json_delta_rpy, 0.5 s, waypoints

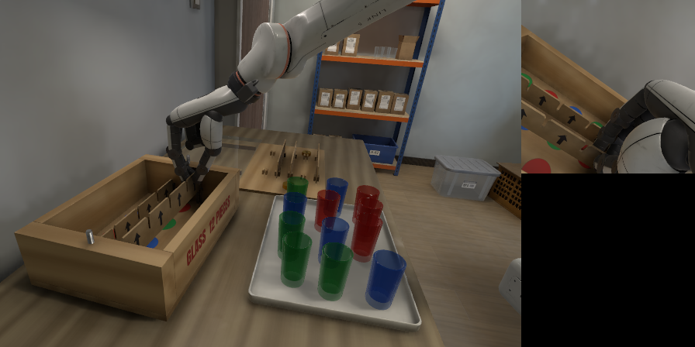R 734 -295 99, 8 0 -100, 96 -28 8, 0, tips 21 57 176, 33 76 178, 8 76 177, -14 60 80, -31 60 72. Base. Camera 626 284 376, -5 -91 -42, -100 3 6

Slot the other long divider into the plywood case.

{"arm": {"position": {"x": -0.7, "y": 0.3, "z": -12.6}, "rotation": {"roll": 0.1, "pitch": 0.0, "yaw": 0.0}, "thumb": {"thumb_x": 1.1, "thumb_y": 15.0, "thumb_z": -4.8}, "index": {"index_x": -1.7, "index_y": -7.7, "index_z": -2.8}, "middle": {"middle_x": -0.4, "middle_y": -6.5, "middle_z": -2.8}, "ring": {"ring_x": -0.2, "ring_y": 0.3, "ring_z": -0.4}, "little": {"little_x": 0.5, "little_y": 0.0, "little_z": 0.0}}, "base": {"forward": -0.1, "left": -0.1, "turn_left": 0.0}}
